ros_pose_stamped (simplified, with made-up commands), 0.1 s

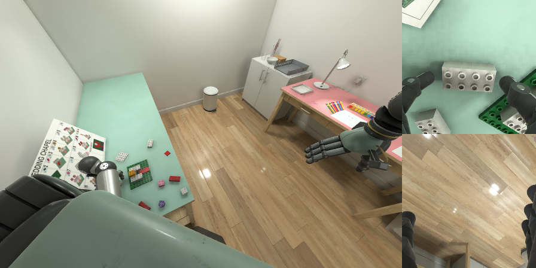R 491 -317 399, 0 0 -100, 0 100 0, 126, tips 0 -75 145, 23 74 147, 0 74 147, -23 74 147. L 227 586 29, 0 -1 -100, 99 -14 0, 77, tips 0 46 145, 23 -102 129, 0 -48 146, -23 -102 129. Base. Head 20 49. Camera 127 27 799, 62 22 -75, 34 -94 0
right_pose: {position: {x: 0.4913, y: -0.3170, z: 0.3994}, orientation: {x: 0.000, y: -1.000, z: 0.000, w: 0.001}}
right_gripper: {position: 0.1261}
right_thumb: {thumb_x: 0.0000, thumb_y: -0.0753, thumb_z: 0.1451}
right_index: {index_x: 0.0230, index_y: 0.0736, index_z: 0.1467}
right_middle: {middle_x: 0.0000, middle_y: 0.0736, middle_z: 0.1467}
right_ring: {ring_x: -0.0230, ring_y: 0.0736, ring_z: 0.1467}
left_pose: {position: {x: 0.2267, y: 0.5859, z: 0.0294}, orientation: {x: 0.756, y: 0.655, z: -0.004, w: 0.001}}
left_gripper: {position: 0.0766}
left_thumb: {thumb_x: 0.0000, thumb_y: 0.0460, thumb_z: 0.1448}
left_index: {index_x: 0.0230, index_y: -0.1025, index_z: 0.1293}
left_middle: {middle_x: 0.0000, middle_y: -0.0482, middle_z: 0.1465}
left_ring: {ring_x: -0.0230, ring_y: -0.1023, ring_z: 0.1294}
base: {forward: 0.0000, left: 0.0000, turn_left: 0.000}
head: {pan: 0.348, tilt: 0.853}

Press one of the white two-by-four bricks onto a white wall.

right_pose: {position: {x: 0.4912, y: -0.3169, z: 0.3995}, orientation: {x: 0.000, y: -1.000, z: 0.000, w: 0.000}}
left_pose: {position: {x: 0.2266, y: 0.5857, z: 0.0255}, orientation: {x: 0.756, y: 0.655, z: -0.003, w: 0.001}}
left_gripper: {position: 0.0610}
left_thumb: {thumb_x: 0.0000, thumb_y: 0.0407, thumb_z: 0.1448}
left_index: {index_x: 0.0230, index_y: -0.1025, index_z: 0.1296}
left_middle: {middle_x: 0.0000, middle_y: -0.0366, middle_z: 0.1464}
left_ring: {ring_x: -0.0230, ring_y: -0.1020, ring_z: 0.1297}
base: {forward: -0.0002, left: 0.0000, turn_left: 0.000}
